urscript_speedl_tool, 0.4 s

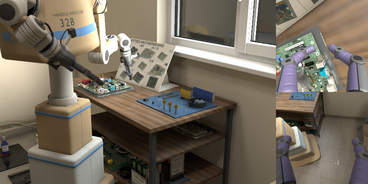R -170 281 1076, 48 65 59, 71 12 -70, 126, tips 0 -74 146, 0 74 147. L -56 549 2062, 13 95 30, 27 25 -93, 28, tips 0 23 146, 0 -22 146. Base. Camera 651, 0 30 95, 100 1 0

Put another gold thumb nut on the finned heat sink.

speedl(in_tool([-0.001, 0.001, 0.000, 0.00, 0.00, 0.00]), a=5) # right
rq_move(0) # right
set_thumb([0.000, 0.000, 0.000]) # right
set_index([0.000, 0.000, 0.000]) # right
speedl(in_tool([0.098, 0.210, -0.025, -0.10, 0.08, -0.61]), a=5) # left
rq_move(198) # left
set_thumb([0.000, 0.000, 0.000]) # left
set_index([0.000, 0.000, 0.000]) # left
set_base([0.000, 0.000, 0.000])
